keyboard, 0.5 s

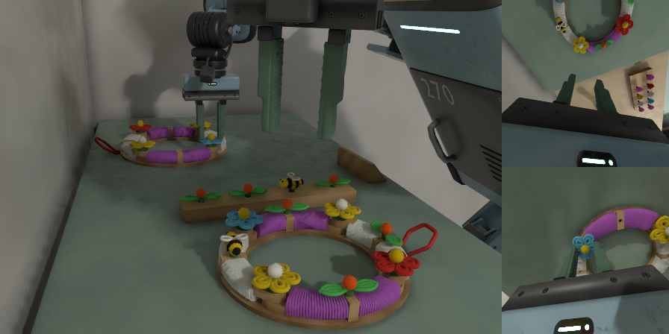R -79 248 916, 0 100 -1, -97 0 -25, 29. L 41 85 360, -1 100 0, 93 1 -37, 36. Base. Camera 305, 1 33 94, 100 -2 0

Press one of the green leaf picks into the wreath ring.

R> d2 r28 s42
